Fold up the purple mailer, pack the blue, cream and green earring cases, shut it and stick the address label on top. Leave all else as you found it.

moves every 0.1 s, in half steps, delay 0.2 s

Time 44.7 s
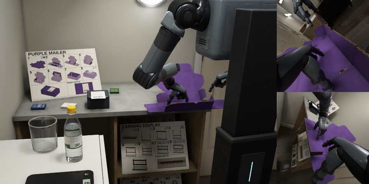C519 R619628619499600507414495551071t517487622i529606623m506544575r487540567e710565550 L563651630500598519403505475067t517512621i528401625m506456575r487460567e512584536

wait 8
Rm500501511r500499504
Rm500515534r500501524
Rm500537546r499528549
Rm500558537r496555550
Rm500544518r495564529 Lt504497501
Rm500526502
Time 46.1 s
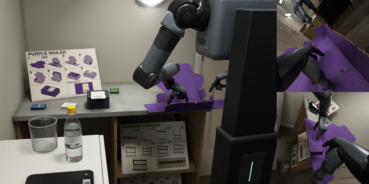C519 R619628619499600507414495551087t517487622i529606623m506576622r486561615e710565550 L563651630500598519403505475067t517512621i528401625m506456575r487460567e512584536

Rm500513499
Rr499507499
hold
R502506501503502503500 L494516493
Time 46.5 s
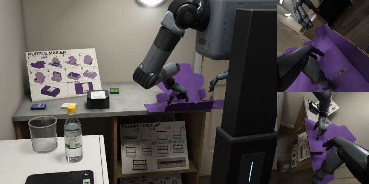C519 R619628619498600507414495551096t517487622i529606623m506605625r482605621e710565550 L563651630500598519403505474066t517512622i528401625m506456575r487460567e512584536

R510516499509504508500 L494508493
R518526497515506514500 L499492496498498499500
R525534494519510521500 L510476499498500492500
R533540490521512527500 L533466505501500483500t499501500i500498500
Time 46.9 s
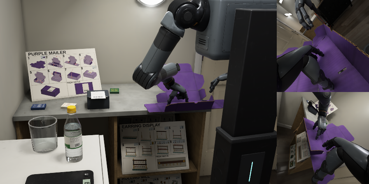C519 R621631619493599513416487553096t517487622i529606623m506607625r482607621e709563543 L563650629500598518404505474061t520509622i528407626m506456575r487460567e512584536

R536544487519514528500 L558466512502500472500t497503500i501488498
R538544487515514529500 L570470517500500466500t496504499i501486497
R539544484512516532500 L570470518502502464500
R540542482506518534500 L564470518502502464500t499501500
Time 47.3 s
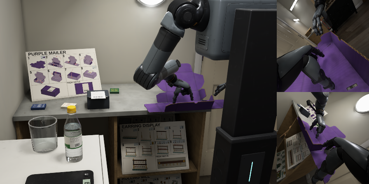C519 R628640616475593528427463557096t517487622i529606623m506607625r482607621e706561530 L574643631518597518406523474068t518512622i529399625m506456575r487460567e514585537

R541536477499516532500 L555472515501500468500
R539528471491514532500 L536496508500500479500
R537524470487512533500 L515530502
R536524473489512533500 L504542501
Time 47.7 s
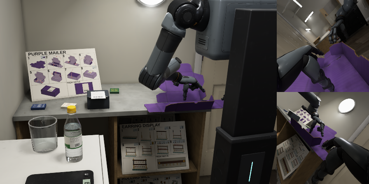C519 R636648611456584532446447565096t517487622i529606623m506607625r482607621e707560529 L587638634539590518413543475071t517513622i529395624m506456575r487460567e519587540

R534526473491514532500 L500534500
R529538485498518528500 L500522500
R521554502508524520500 L499514498
R512564517518524518500 L498516499t499499500
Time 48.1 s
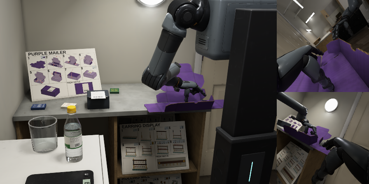C519 R643653606441573534467440573096t517487622i529606623m506607625r482607621e707561532 L588645635540590518413543475071t518514622i529395624m506456575r487460567e521587542

R502568529523522514500 L498516499499500498500
R497562532522518510500
R496548528516512506500
R499528517509506502500
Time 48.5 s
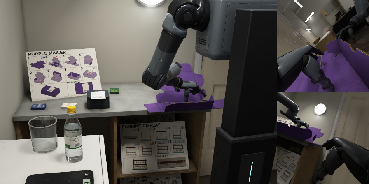C519 R644666611440559554487426566096t517487622i529606623m506607625r482607621e692578538 L588645634538591518413542474071t516513622i529395624m506456575r487460567e521587542

R500512506
Lt501500500
hold
hold
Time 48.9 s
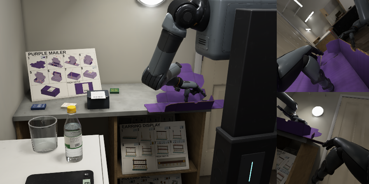C519 R644670613441556558489423563096t517487622i529606623m506607625r482607621e687582541 L588645634538591518413542474070t516513622i529395624m506456575r487460567e521587542

hold
Lt501499500
R500498500
hold
Lt501498500
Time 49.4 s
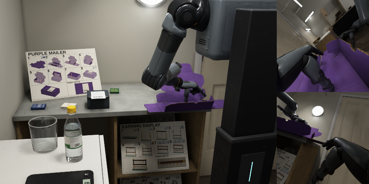C519 R644670613441556558489423563096t517487622i529606623m506607625r482607621e687582541 L588645634538591518413542474071t517513621i529395624m506456575r487460567e521587542

Lt501497500
Lt501496501
L500514500t501496501
hold
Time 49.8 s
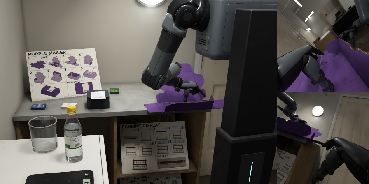C519 R644670613441556558489423563096t517487622i529606623m506607625r482607621e687582541 L587645634538591518413541474070t517512621i529395624m506456575r487460567e521587542

R499502504
R497502511501502502500 L502516499
R494504521499502504500 L502516499
R491508534500502506500
R489504541502502506500
R490492536501500504500
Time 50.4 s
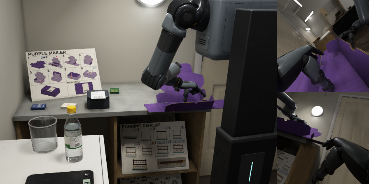C519 R643670616440555559491423563096t517487622i529606623m506607625r482607621e685584544 L587645634537591518413541474069t517511621i529395624m506456575r487460567e521587542

R495478525499496502500
R500462515498488501500
R503456511499482496500t500501501i500499501m500499500r500498500
R505458515500474492500
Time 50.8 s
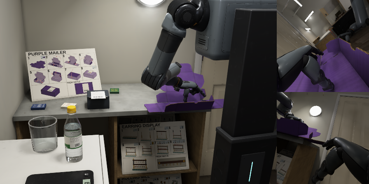C519 R641667622438553558492422563096t517487622i529606623m506607625r482607621e688582545 L587645634537591518413541474069t518511622i529395624m506456575r487460567e521587542

R505464517498468488500i500498501m500500499r500497500
R504466520498468486500t500502501m500498500
R502464520497468484500t500504501i500499500m500496500r500498500
R498460521501468483500t500506502m500498501r500498500 Lt500497501
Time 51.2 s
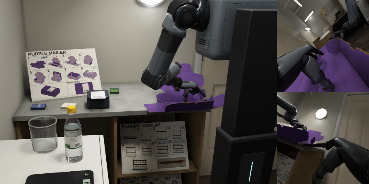C519 R642658624432558544474424560096t517488622i529602625m506606624r482604622e700574549 L587645634537591518412541474069t518511622i529395624m506456575r487460567e521587542

R492456523502470480500t500511503i500496501m500498501r500496500
R488454522502472479500t500518504i500492502m500496501
R485456521504472478500t500520502i499490502m500494500r500496500 Lt500496501
R483460520506470479500t501528501i499486502m500491500
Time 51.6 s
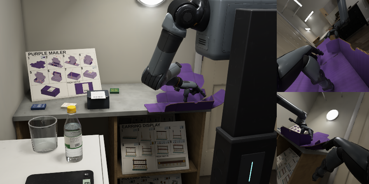C519 R642649628433568528450430551088t517497625i528598626m506603625r483601621e710564557 L587645634537591518413541474070t517512621i529395624m506456575r487460567e521587542

R483464520505470482500t501519500i500491501m500494500r500497500
R484468522505470482500t501517497i499490499m500494500r500497500
R484470522507470481500t500505498i500496499m500497500r500496500
R479472521507468483500t499487497i500500497m500487499r501486500 Lt499497500
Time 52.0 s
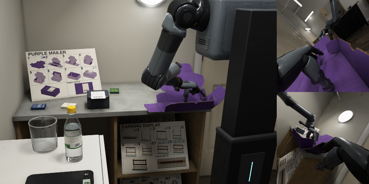C519 R638641632439578517430438535049t518524626i527584628m506594625r483597621e715555568 L587645634537591518413541474069t517511622i529395624m506456575r487460567e521587542

R474474518506466486500t499478499i501506498m500493499r501491500
R467474516505466488500t499475499i501511498m500501499r500500499
R458474515502466491500t500492499i500502499m500498499r500498499
R445474512500466494500t500494499i500505499m500505500r500503500
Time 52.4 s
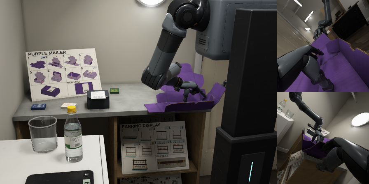C519 R633635635446584507417446513054t517513624i527584625m506583624r484586621e715548581 L587645634537591518412541474069t517511621i529395624m506456575r487460567e521587542

R433478508500466494500t500497500i500504500m500505500r500502500
R430490502499472496500t500491500i501509500m500514500r499508500
R432498497498480501500t500499500i500501500m500506500r500501500 Lt500497501
R442506495498490501500t500496500i500504500m500506500r500504500
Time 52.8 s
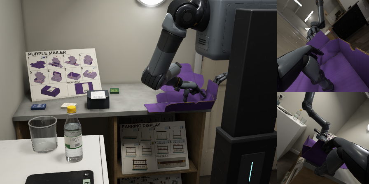C519 R621629636451587495414451490069t517504623i528590625m506588624r484590621e709548594 L587645634537591518412541474069t517511621i529395624m506456575r487460567e521587542

R454512493500496500500t500497500i501505500r500503500
R469514495t500493500i501510500m500505500r499507500
R485514498t500498500i501508499m500501500r500502500 Li500498499
R510508505500506500500t500496500i501509498m500503500r500504500 Li501496499
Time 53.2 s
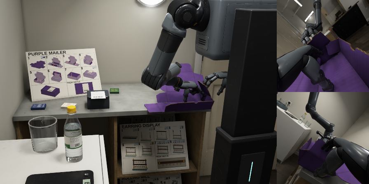C519 R609631634451587491415450484079t517498624i528593625m506596624r483595621e704553597 L587645634537591518413541474068t517511621i529397625m506456575r487460567e521587542

R536498508500512500500t500496500i501508498m500504500r500504500
R561490507500518500500i501507499 Li501494498
R570484504499526498500m500503500
R566480497499532496500t500497499i500503499m500503500r500503500 Li500499499
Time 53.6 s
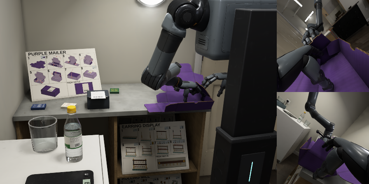C519 R613631635450587494414450489093t517493623i529604624m506600624r483600621e709550593 L587645634537591518413541474068t517511622i529396624m506456575r487460567e521587542

R553476488498534494500m500504500r500503500 Li500501500
R540476482498534494500t500496499i500502499m500504500r500504500 Li500502501
R529478479500530494500t500498499i500501499m500502500r500502500
R518482482500522494500t501498499i500500501m500502500r500503500
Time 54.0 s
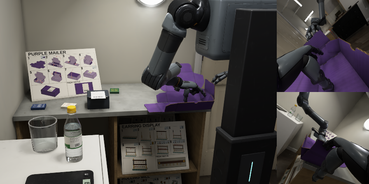C519 R627626633453588505412453511096t516490623i529607623m506604624r482604621e719541579 L587645634537591518412541474069t517511622i529394623m506456575r487460567e521587542

R509488487499516496500i500499501e512478471
R503496497499508498500r500501500e505490488
Rm500501500
hold
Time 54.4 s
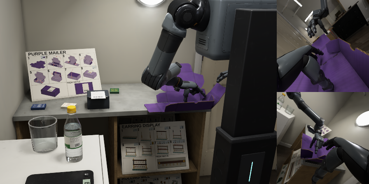C519 R631622629458590512414456524096t517487622i529608623m506606625r482607621e722536572 L587645634537591518413541474069t517511622i529395624m506456575r487460567e521587542

Ri500499500
R501502502
hold
hold
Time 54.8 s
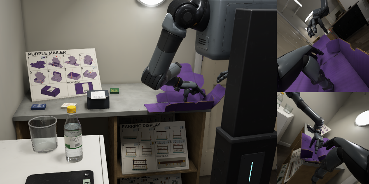C519 R631622629458590512413456524096t517487621i529606623m506607625r482607621e722536572 L587645634537591518413541474069t517511622i529395624m506456575r487460567e521587542

R480500498497508497500 L502506499
R457498490493516492500 L498492499
R437494484493522490500 L481470493501496496500e492502473
R424494477492528488500 L459450487500488500500t500501501
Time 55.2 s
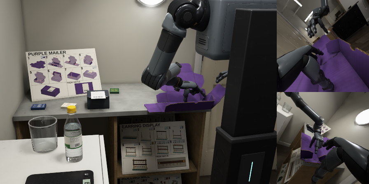C519 R627623628461591512414459531096t517487621i529606623m506607625r482607621e721538570 L587644634538591518413542474067t517509622i529395624m506456575r487460567e521587542

R418494470493534490500 L435450472498478507500t500503500
R416496471493534490500 L419460462497470509500t500504500
R422502476495536491500 L418468458495466512500
R427506480498536492500 L425474460493466512500
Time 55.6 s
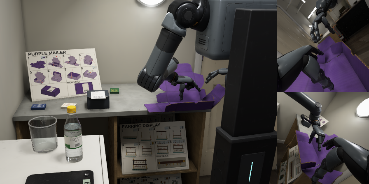C519 R610622623472595514421469553096t517487621i529606623m506607625r482607621e715556562 L574635629531592522416538461069t517511622i529395624m506456575r487460567e514586528

R436512482498536492500 L435478463493466511500e508490422
R443514484498536494500e401578429 L442482467493466511500
R452516485499538496500e403558429 L441486470490466509500
R461522489501538498500 L436488467490464507500
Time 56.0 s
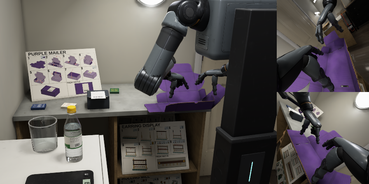C519 R595624619481596518437474573096t517487621i529606623m506607625r482607621e696577546 L558629621517596523427528438070t517513622i529395624m506456575r487460567e515584511

R470532492504536501500 L432490468490466507500
R479544494509534502500 L431492471490468507500
R484562494513532502500e429506446 L441494476491476505500
R486574496513526502500e455508482 L457498484495482504500
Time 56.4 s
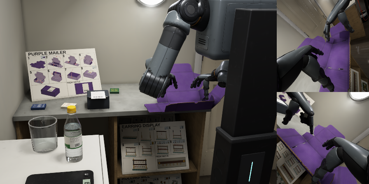C519 R589631617488596525460472587096t517487621i529606623m506607625r482607621e675583530 L543627615507598519444519420070t517513622i529395624m506456575r487460567e519582500

R491574498507512504500e480510510 L477500492497490503500
R498566501e494508521
R501560502500500500500e497510524
R501556502
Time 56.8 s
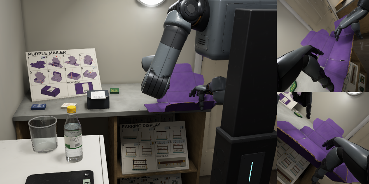C519 R586647617489594532470466589096t517487621i529606623m506607625r482607621e669585529 L537627612504599516451516415070t517513622i529395624m506456575r487460567e520581497

R500544500
R499532498
R500522500
R502516499
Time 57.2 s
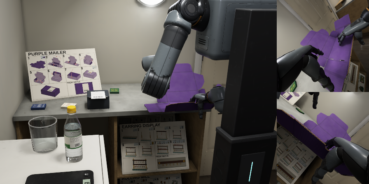C519 R586656617490594532471466589096t517487621i529606623m506608624r482607621e668587534 L537627612504599516450516415070t517513622i529395624m506456575r487460567e520581497

R504512501495494497500m500498501
R507506504488488493500
R511502507481482487500i500498501m500495502
R513500509478478484500
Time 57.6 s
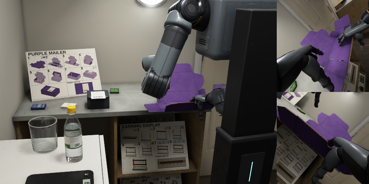C519 R587657617489595531467467588096t517487621i529608622m506610623r482607621e669587534 L537627612504599516450516415070t517513622i529395624m506456575r487460567e520581497

R515500508475476485500i500497501m500494502
R512500507474476483500
R512500507473474481500m500494502
R513500509471472481500t499500500i500498500m500493502
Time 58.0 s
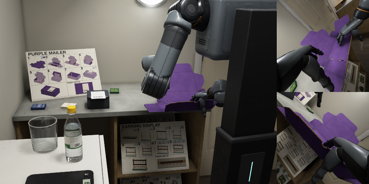C519 R590654618495598517450483585096t517487621i529606623m506609624r482607621e674587539 L537627612504599516450516415070t517513622i529395624m506456575r487460567e520581497

R511502507471472480500i500497501m500493503
R511502507471474480500i500496501m500493503 L499500502
R510504505471474480500i500500501m500493503
R510506505473474481500t499498499i500502500
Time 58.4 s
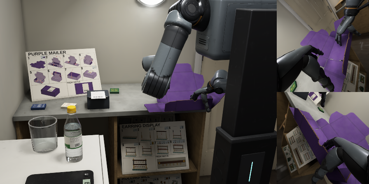C519 R592651620504600502433501575096t517487621i529603624m506608624r482607621e682587556 L537626612504599516450516415070t517513622i529395624m506456575r487460567e520581497

R509508503476478482500t499497498i500503499
R509510502478484484500t499495498m500493503
R508514498484490488500t499496498
R507518494m500493503
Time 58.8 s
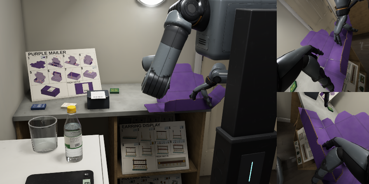C519 R593648623513599492424515563096t516484620i529603624m506608624r482607621e683585569 L537626612504599516450516415070t517513622i529395624m506456575r487460567e520581497

hold
Rt500501500
hold
Rt500502501
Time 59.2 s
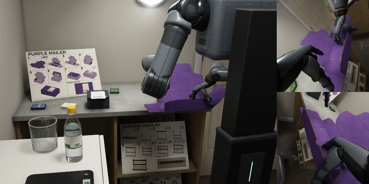C519 R593648623513599491423516562096t516481618i529602625m506607625r482607621e683585570 L537626612504599516450516415070t517513622i529395624m506456575r487460567e520581497

Rm500494502 L499502504
hold
hold
Rt500501500
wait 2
R506522492m500494501 L481504512498502501500
R506524492 L459508525494504502500
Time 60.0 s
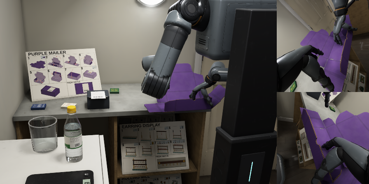C519 R593648623513599491423516562096t517482619i529602625m506607625r482607621e683585570 L537627612504599516450516415070t517513622i529395624m506456575r487460567e520581497

R506524492 L439514541491506505500
L429520555490506507500e456502570
Rt499501500 L431528569488506508500e461504587
L441536576486506508500e467502600
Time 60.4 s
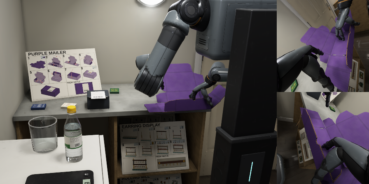C519 R593648623513599491423516562096t517482619i529602625m506607624r482607621e683585570 L525630620501599511447509416070t517513622i529395624m506456575r487460567e511581508

L460544583484504511500e480504608
L483548582484502511500
Rt500501501m500494503 L521546569486500510500
L549538544490500507500
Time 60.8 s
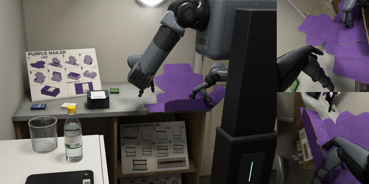C519 R593648623513599491423516562096t516482618i529602625m506607624r482607621e683585570 L516639637494600499443496418070t517513622i529395624m506456575r487460567e507582531

L549518496495500506500
L536498454
Rm500495503 L529488431504500499500
Rm500496503 L535490429505500494500
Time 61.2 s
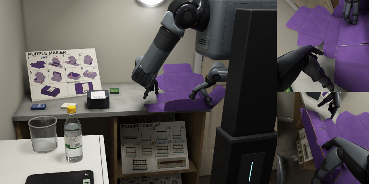C519 R593648623513599491423515562096t516482619i529602625m506606624r482607621e683585570 L525643637490599495444490418071t517513622i529394624m506456575r487460567e510584534

L556498443508502491500
Rm500496502 L570498468514502490500
L575504494512502492500
Rm500496502 L575514515507502494500
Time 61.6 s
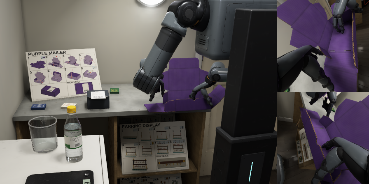C519 R593648623513599492423515562096t516482619i529602625m506606625r482607621e683585570 L536641625496600502444499417070t517513622i529396624m506456575r487460567e514585519

L563528537503502497500i500498499e543520531
Rm500497502 L545534547
Rm500497501 L512502528i500497499
Rt500501500 L482466501498500501500
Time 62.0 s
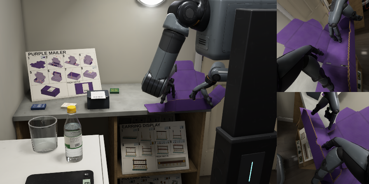C519 R593648623513599492423515562096t516482619i529602625m506607625r482607621e683585570 L549645631498600506443504418070t517513622i529396624m506456575r487460567e522589524

L471458488
L476466484498500501500
L488470481
L498468473502500499500i500501500
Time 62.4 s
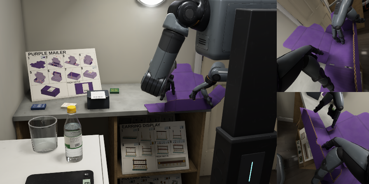C519 R593648623513599492423516562096t516482618i529602625m506607624r482607621e683585570 L545638629498600505443503418071t517513622i529394623m506456575r487460567e519588522

L501460454503500497500
L495456435505500496500
L484474419505500496500
L476494407507500494500
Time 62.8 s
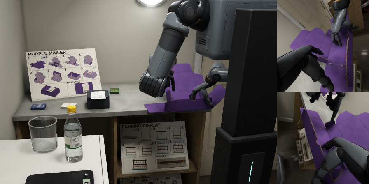C519 R593648623513599491423516562096t516482619i529602625m506607624r482607621e683585570 L545629619499600508443506418070t517513622i529395623m506456575r487460567e517585510

Rt501501500 L465508406507500494500e497446392
L460518410505502494500e496440403
L465538419503502497500e496442424
L474556435503500497500
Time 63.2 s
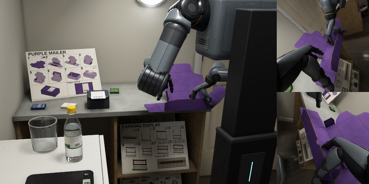C519 R593648623513599491423516562096t517482618i529602625m506607624r482607621e683585570 L538629599503599513443513419070t517513622i529395623m506456575r487460567e516574487

Rt500501501 L487566471
L495568510
Rt499500500 L496546549498500501500
Rt499500500 L495522573495500504500
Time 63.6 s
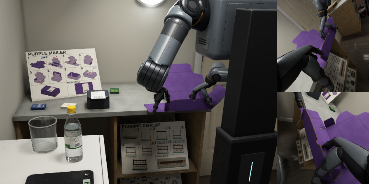C519 R593648623513599491423516562096t517483619i529602625m506607624r482607621e683585570 L535642591505599515444515419070t517513622i529395623m506456575r487460567e515570483

L511512578490500507500
Rm500497503 L533510574484498511500
L555506559479498515500e545554572
L571502541477498515500e551546564
